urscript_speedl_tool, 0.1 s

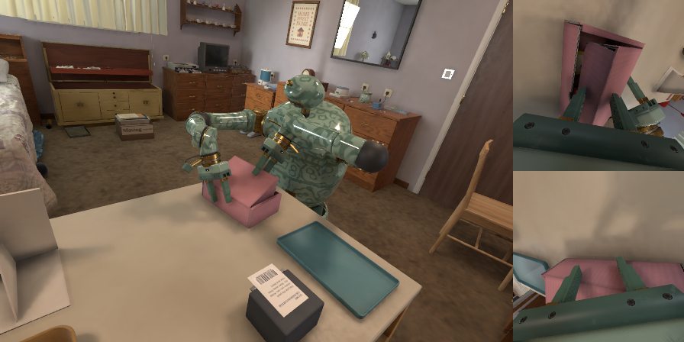R -54 497 757, 34 90 -27, -69 44 57, 60. L 66 429 837, -46 82 -33, -54 -56 -63, 41. Base. Camera 550, 6 45 89, 99 -13 0

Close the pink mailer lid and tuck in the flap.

speedl(in_tool([0.000, 0.000, 0.000, 0.00, 0.00, 0.00]), a=5) # right
rq_move(115) # right
speedl(in_tool([0.001, -0.026, 0.014, 0.20, 0.00, -0.04]), a=5) # left
rq_move(162) # left
set_base([0.000, 0.000, 0.00])
